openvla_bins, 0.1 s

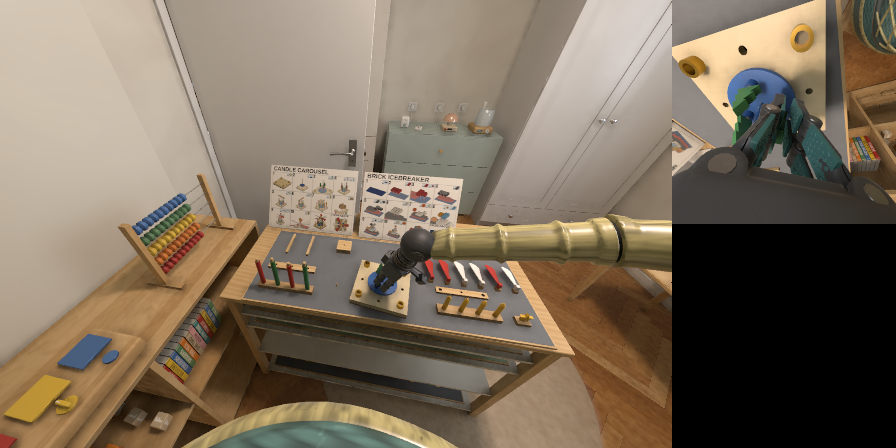R 156 195 743, -22 61 76, -74 40 -54, 9. Base. Camera 700, 0 -79 -61

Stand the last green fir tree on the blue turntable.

128 128 128 128 128 128 0 128 128 128
